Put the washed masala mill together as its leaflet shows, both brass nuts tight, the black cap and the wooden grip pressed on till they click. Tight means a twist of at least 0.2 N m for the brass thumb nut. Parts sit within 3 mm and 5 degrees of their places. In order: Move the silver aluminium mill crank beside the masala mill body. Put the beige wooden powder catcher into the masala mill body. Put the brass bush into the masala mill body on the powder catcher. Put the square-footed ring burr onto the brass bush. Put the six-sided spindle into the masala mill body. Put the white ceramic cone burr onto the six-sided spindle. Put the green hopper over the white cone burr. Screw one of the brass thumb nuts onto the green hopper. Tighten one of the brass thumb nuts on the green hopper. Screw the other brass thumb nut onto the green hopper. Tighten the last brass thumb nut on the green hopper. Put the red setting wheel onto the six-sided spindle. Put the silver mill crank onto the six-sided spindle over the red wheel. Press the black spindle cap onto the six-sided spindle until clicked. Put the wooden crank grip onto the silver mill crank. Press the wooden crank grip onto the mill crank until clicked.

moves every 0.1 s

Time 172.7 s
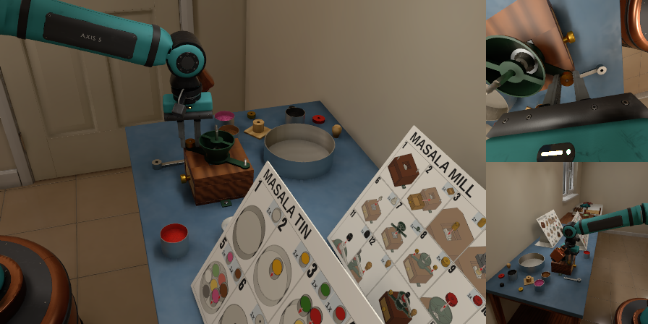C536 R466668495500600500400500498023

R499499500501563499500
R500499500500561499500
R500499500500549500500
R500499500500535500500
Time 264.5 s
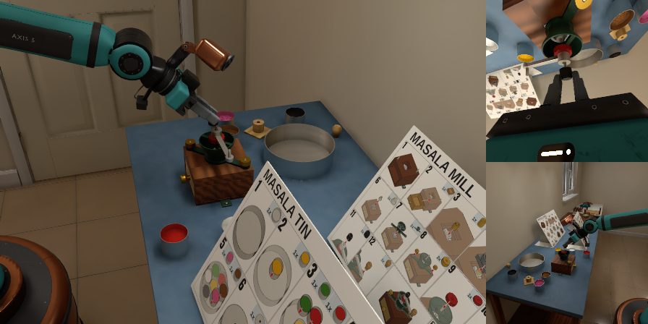C536 R483644486569571513481500598021

R504499501
hold
hold
R499500500
R499502500
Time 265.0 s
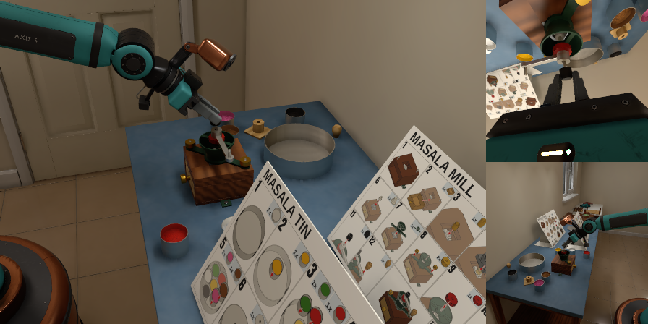C536 R484644486570570513481500598021

R499504500
R499504500
R499503499
R499503499
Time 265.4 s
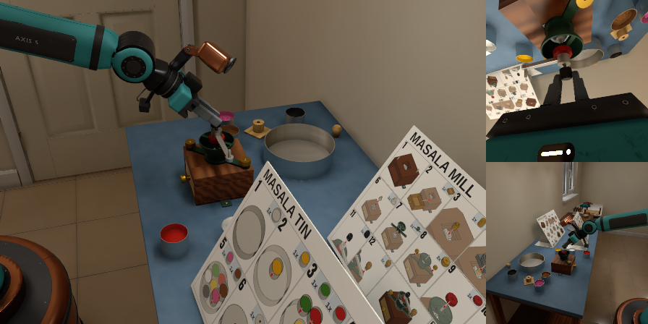C536 R484645486570570514481500598021

R499505500
R499499500
hold
hold
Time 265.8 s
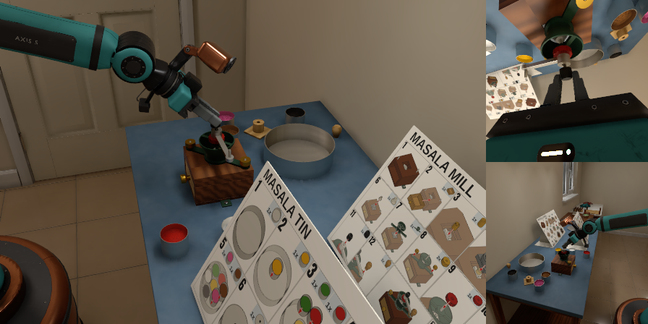C536 R484645486570570513481500598021

hold
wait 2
R495494499
R490491498
R483490496
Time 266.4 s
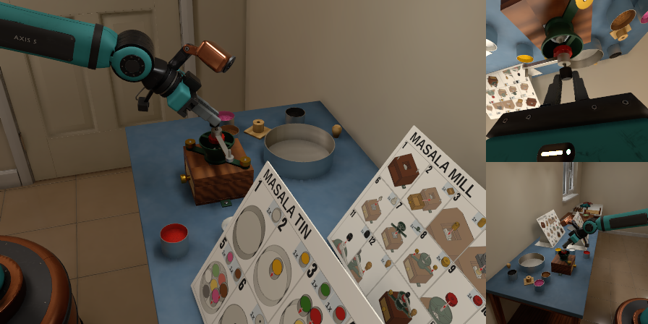C536 R483644486570571513481500598021

R478493496
R483495497
R490497499
hold
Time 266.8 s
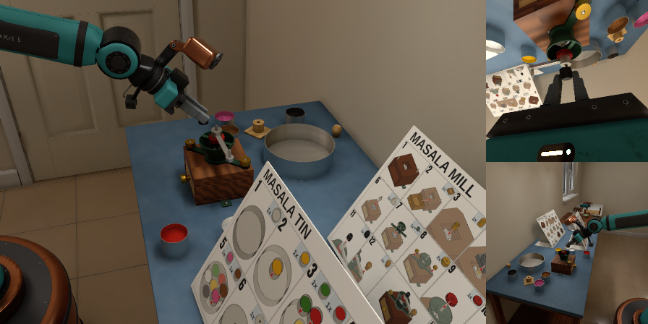C536 R477642484570570513481500598021

hold
hold
R506500501
R513501502
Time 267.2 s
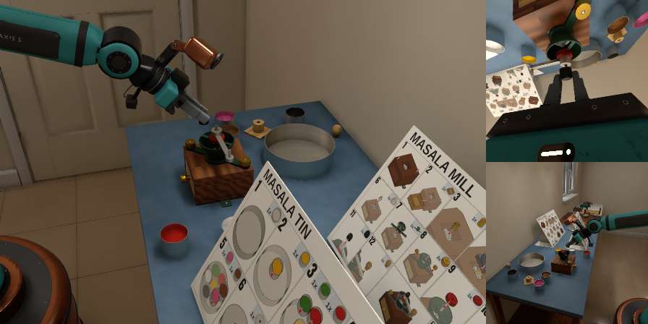C536 R478642485570570513481500598021

R519503503500500501500
R518502503
R511501502
hold
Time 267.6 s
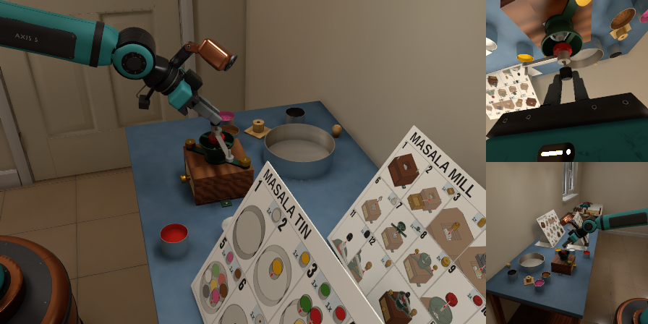C536 R484644486569571513481500598021

R500499500
hold
hold
hold
R499501500
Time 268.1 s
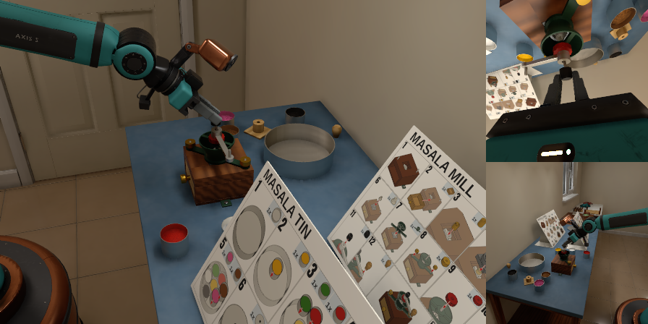C536 R484644486569571513481500598021

R499503500
R499504500
R499503500
R499503500
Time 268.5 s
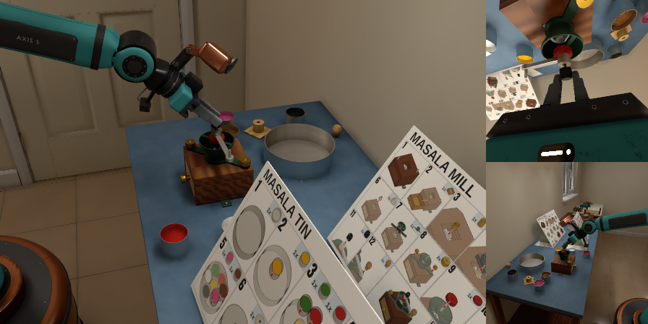C536 R484645486569571513481500598021

R499503500
R499504500
R499504500
R499504500
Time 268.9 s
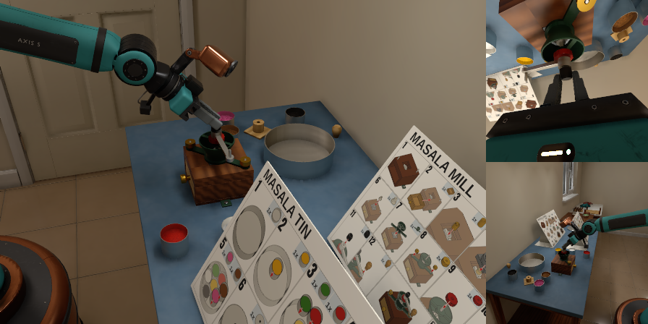C536 R484647486569571513481500598021

R499502500
R498501500
hold
hold
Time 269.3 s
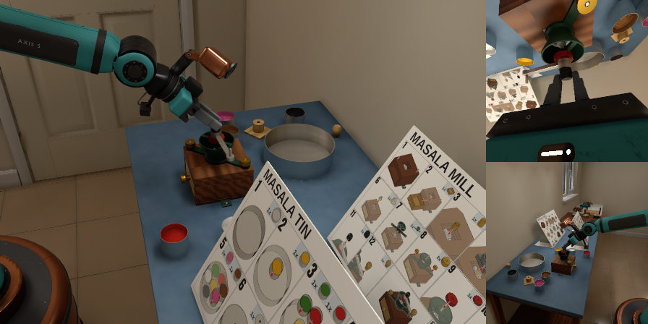C536 R484648486569571513481500598021

hold
R499502499
R499504499
R499507499
R499509500
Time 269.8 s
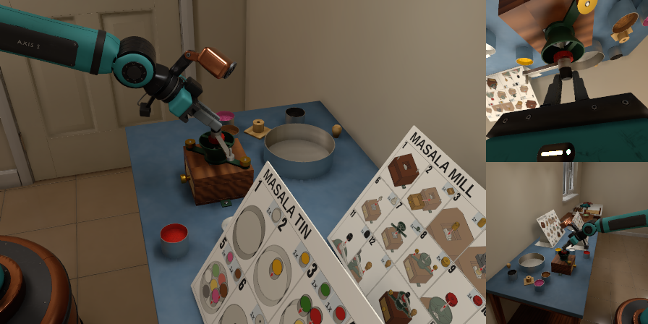C536 R484648486570570514481500598021

hold
R499509499
hold
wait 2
R499504499
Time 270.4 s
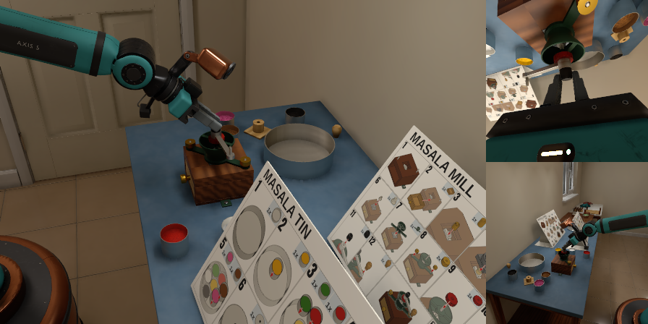C536 R484648486570570514481499598021

R499501499
R499500499
hold
hold
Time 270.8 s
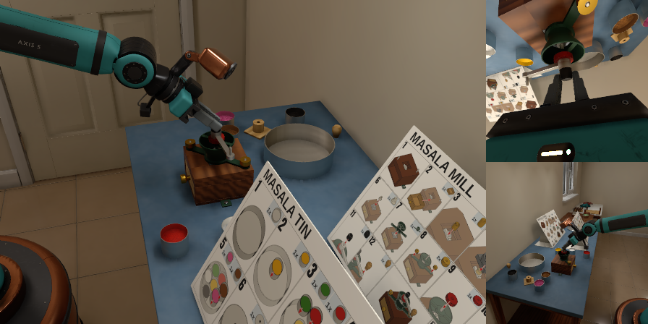C536 R484648486569571514481500598021

R499498500500500500500
hold
hold
hold
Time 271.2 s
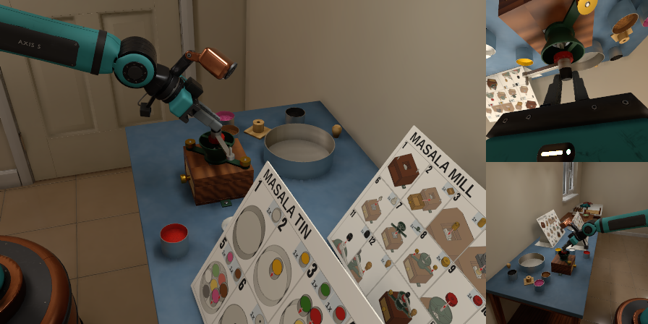C536 R484648486569571514481500598021

R499499499500500500511
hold
hold
hold
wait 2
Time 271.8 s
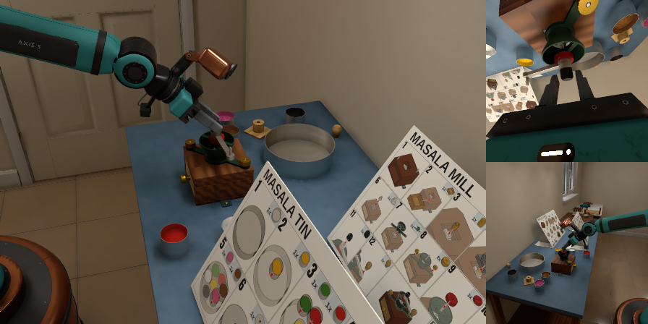C536 R484648486569571514481500598032

R499489500500500500514
R499479501
R502472502
R506473505
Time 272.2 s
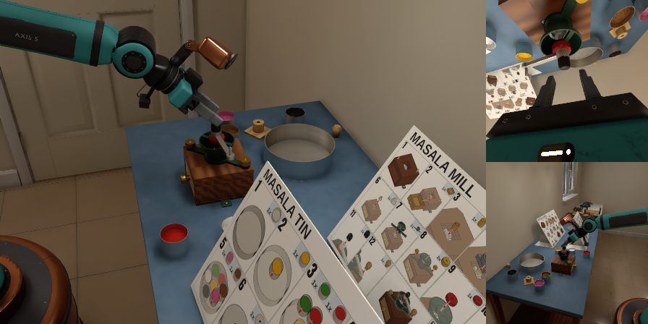C536 R484642486569571514481499598046

R516483512
R527493520
R538504527500501499500
R545510531
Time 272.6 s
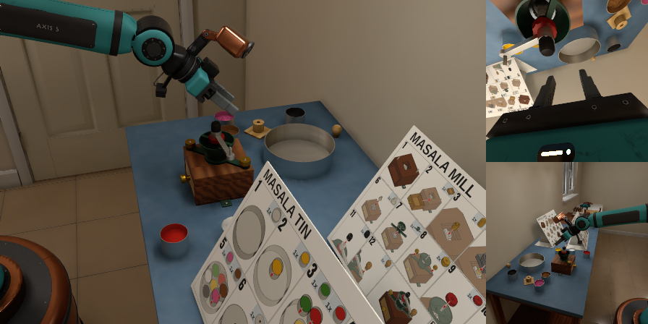C536 R495640493569571513482500598046

R548513534500501498500
R549514536
R549515536500501498500
R550515536
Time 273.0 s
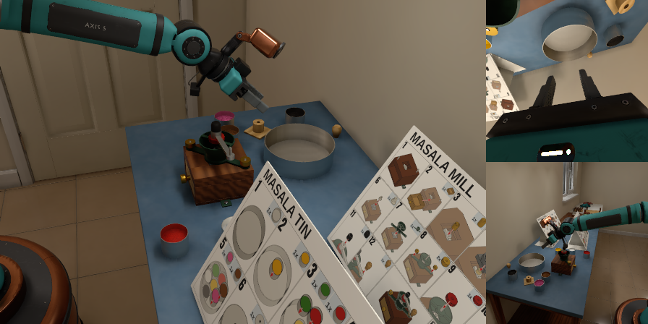C536 R512646506570570512483500599046

R550515535
R549516535501500498500
R549517534501501498500
R549517535
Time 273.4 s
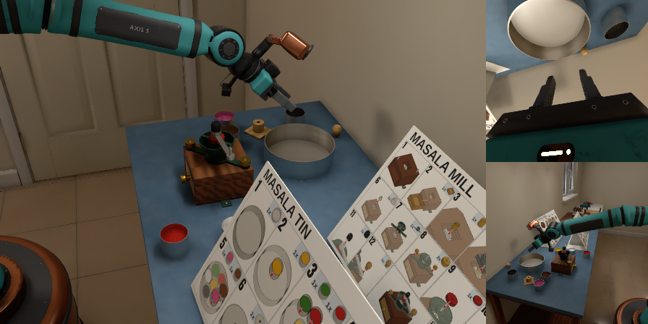C536 R530652518571569512484500599046

R549517535500501498500
R549518535500501498500
R549518535
R549518534501501498500
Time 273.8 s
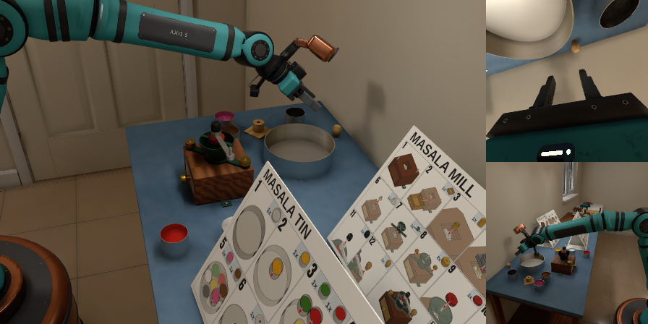C536 R548659531572568511485500599046

R545520530
R538521526500501498500
R527521519
R517519512
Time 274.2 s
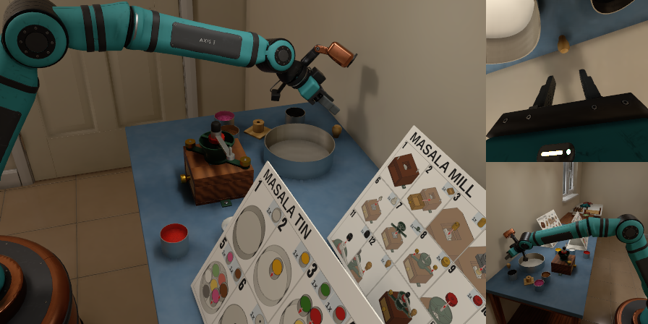C536 R561667540573567510486500599046

R508512505
R502505501
hold
hold
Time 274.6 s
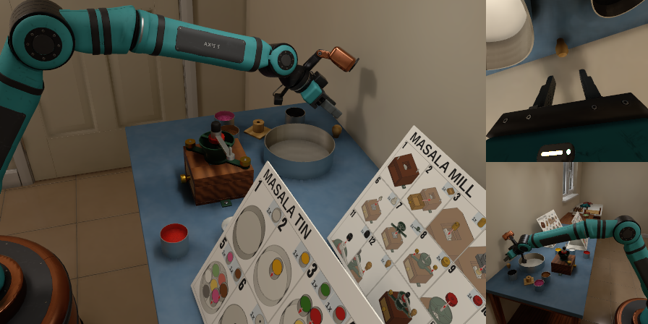C536 R563669541574567510486500599046

hold
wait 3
R503508499
R506518499
R508529499
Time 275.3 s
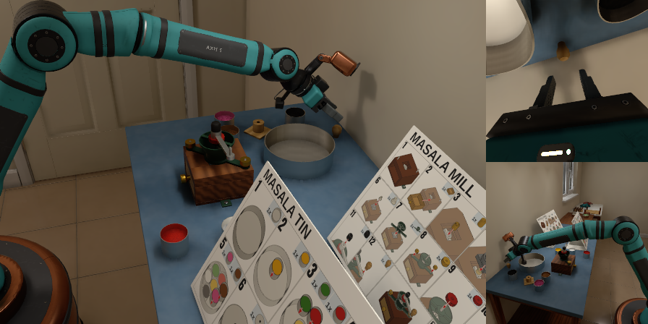C536 R564674540574567510486500599046

R507532500
R505530500
R503526501
R502515501
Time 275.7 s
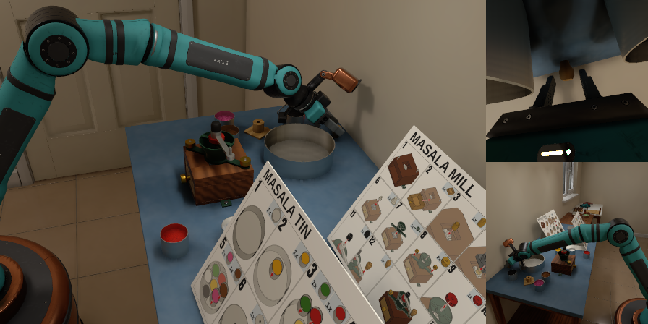C536 R566684540574567510486500599046

hold
hold
hold
R499498500500500500460
R499498500500500500460
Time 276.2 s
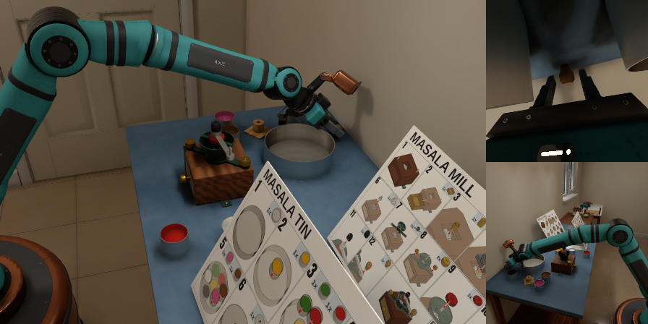C536 R566685541574567510486500599036

R499498500500500500464
hold
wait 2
R497488499
R495477499
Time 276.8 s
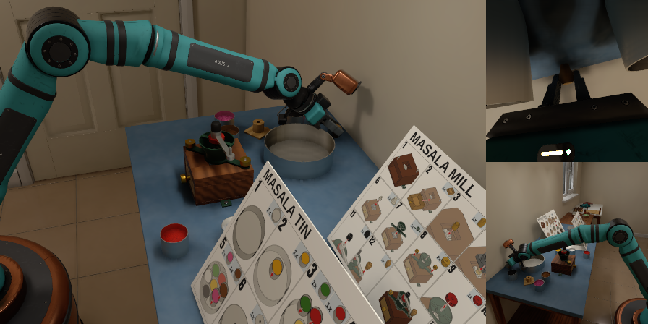C536 R566685541574567510486500599025

R492465497
R489461494
R481461485
R472463474500501500500
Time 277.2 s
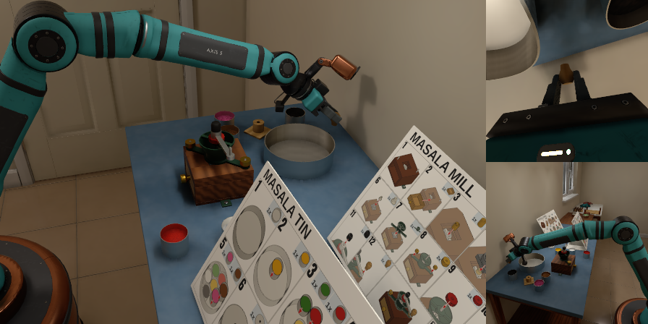C536 R563673538574567510486500599025

R464466464501502500500
R459470459500502500500
R458474456500502500500
R457475456500502500500
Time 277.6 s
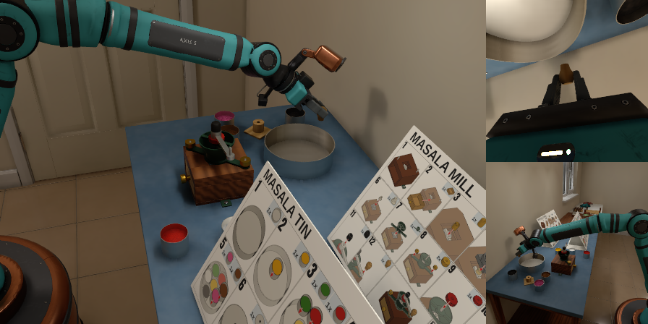C536 R550662525574566509488500599025

R456476456500503501500
R456476455499503501500
R456477455499503501500
R456477455
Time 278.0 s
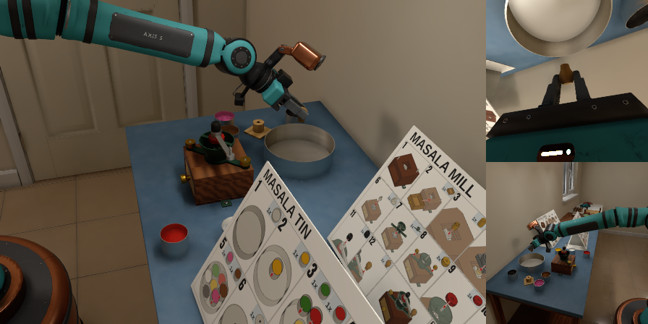C536 R534654509574567507491500600025

R456478455500503500500
R456478455
R456478455500503500500
R456479455500503500500
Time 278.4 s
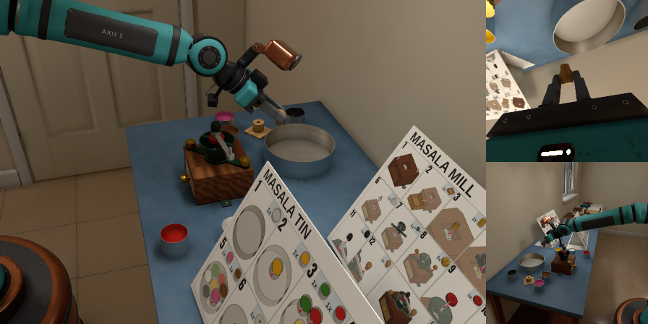C536 R519646493575566505494500600025

R456479454499503500500
R456480454499503500500
R456480455499503500500
R458482457500503500500
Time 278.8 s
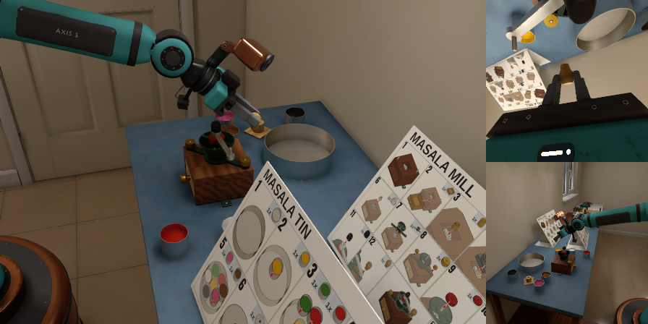C536 R504639477575566502497500600025

R463488463500503500500
R470495470
R480507480
R489513489
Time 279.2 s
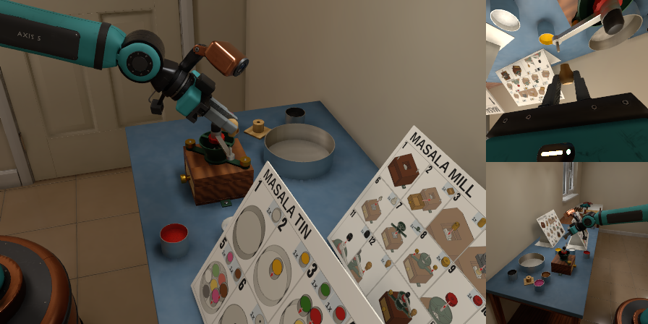C536 R493637465575566500500500600025

R495513495
hold
R498500500
hold
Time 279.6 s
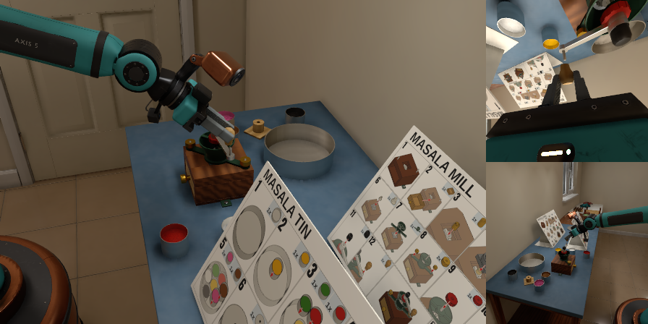C536 R492641464575566500500500600025

hold
R502502501
R504506502
hold
R501503501
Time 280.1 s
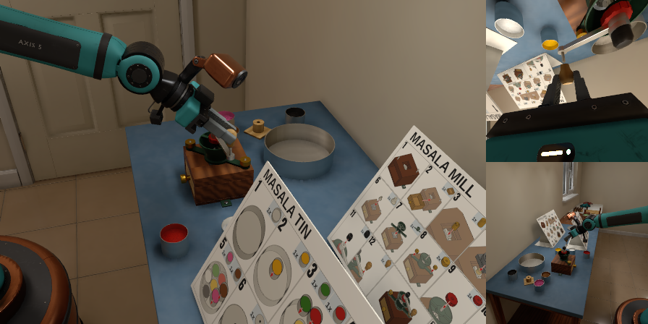C536 R493643464575566500500500600025

R499499500500501500500
hold
R499499500
hold
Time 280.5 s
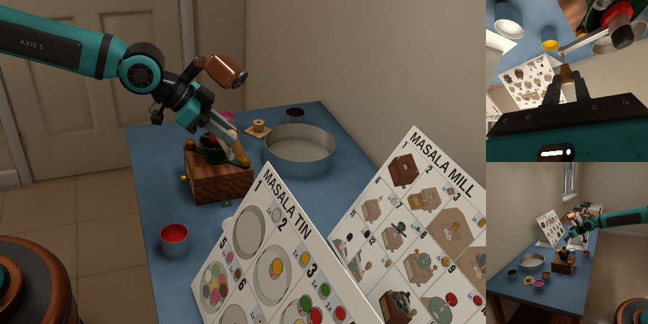C536 R493643464575566499501500600025

hold
R499500500
R499502500
R499503500
R499502500
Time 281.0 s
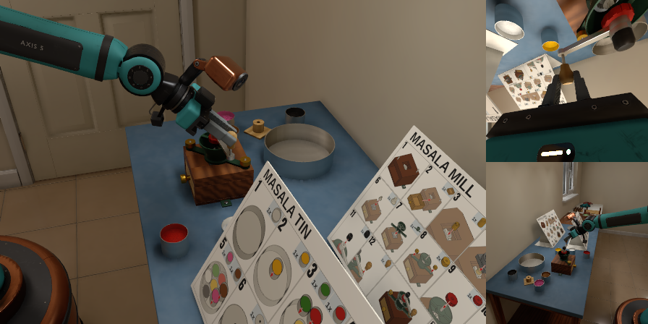C536 R493644464575566499501500600025

R499502500
R499502500
R499504500
R499505500
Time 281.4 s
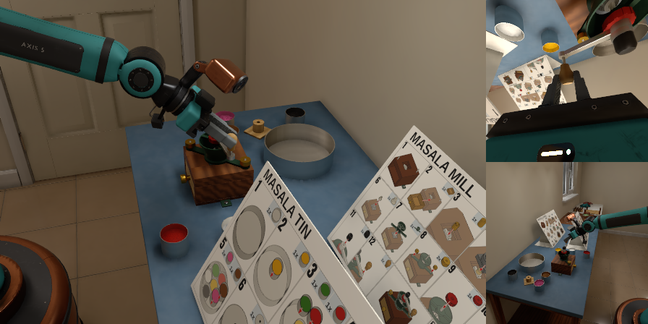C536 R493645464575566499501500600025

R499506500
R499505500
R498505500
R498504500
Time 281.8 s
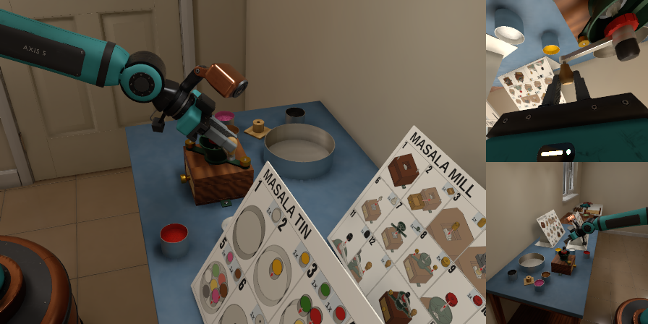C536 R493647464575566499501500600025

hold
R499500500
hold
hold
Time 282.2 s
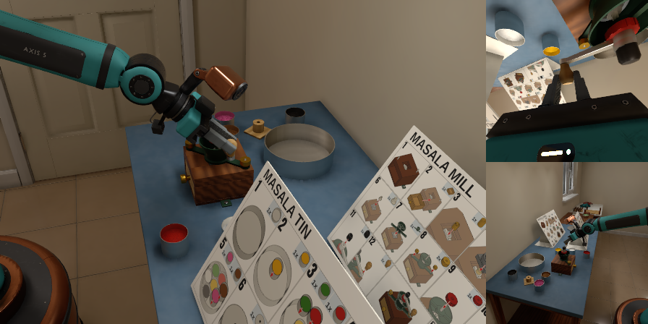C536 R493648464575566499501500600025

R499499500500500500510
R499499500500500500509
hold
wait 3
R496493499500500500532
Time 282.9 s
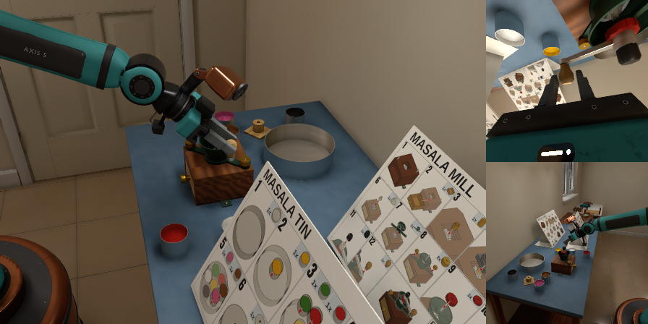C536 R493649464575566499501500600034

R492488499501500500500
R490486499505500500500
R491489499508500499500
R492493499512501499500
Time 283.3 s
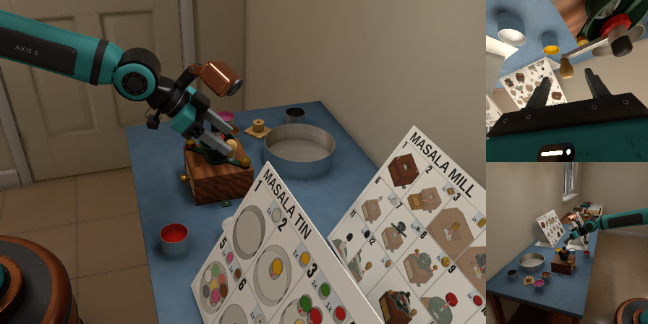C536 R491645464575566502501495600066

R492495498515501499500
R491495498518501499500
R492496498519501498500
R492498498519501498500
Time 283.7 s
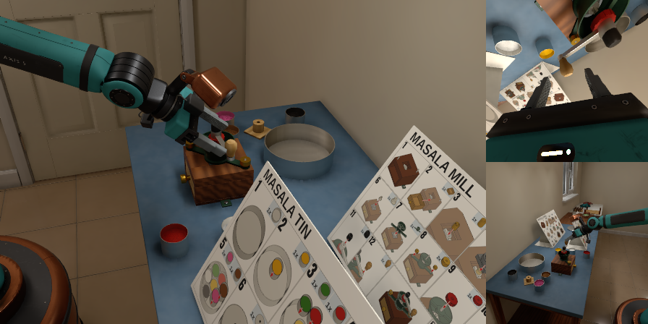C536 R488644463576564515502475597066

R492499498519501499500
R492500497521501499500
R492499497522502498500
R492501497524502498500
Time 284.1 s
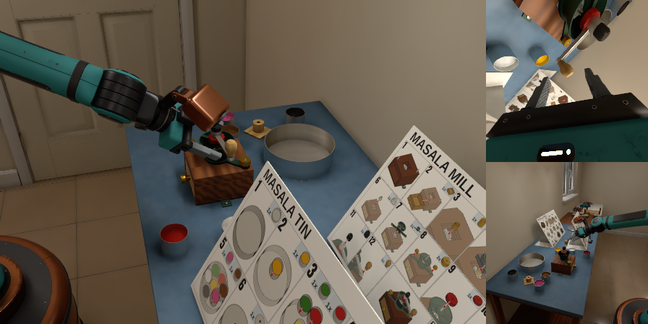C536 R486644462577557529503452588066

R492501497525502498500
R494501497525502498500
R494502496525502498500
R495502496525502498500
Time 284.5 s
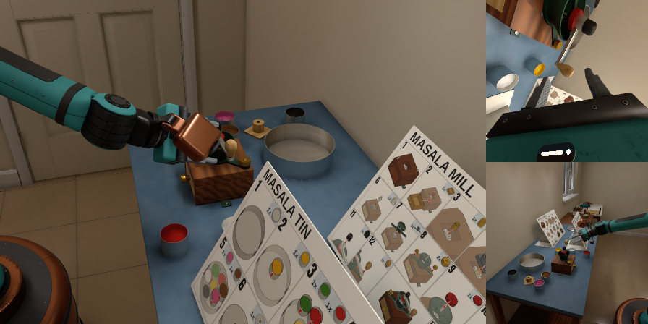C536 R483645461579545542504428569066

R495503497526501498500
R496503497526501498500
R496504497525501498500
R496503496525502498500
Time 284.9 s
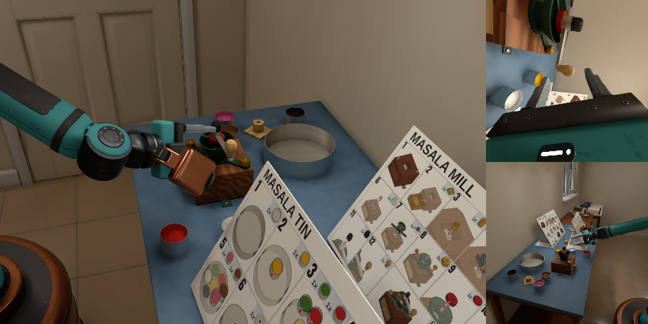C536 R482646460581528552503410543066

R497504497525502498500
R499504497524502498500
R501505499523501498500
R502503500520501498500
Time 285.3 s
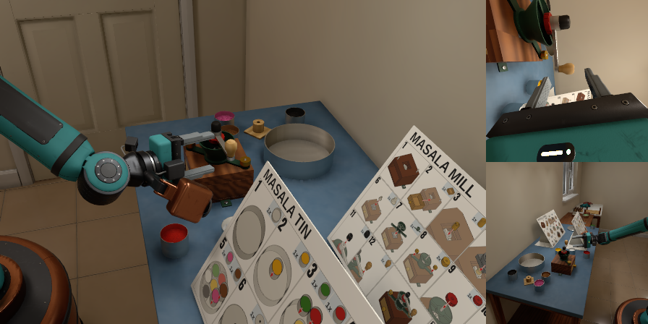C536 R482648458582510556502401515066

R503504501516501499500
R508503504510501499500
R513504508506500499500
R519503513
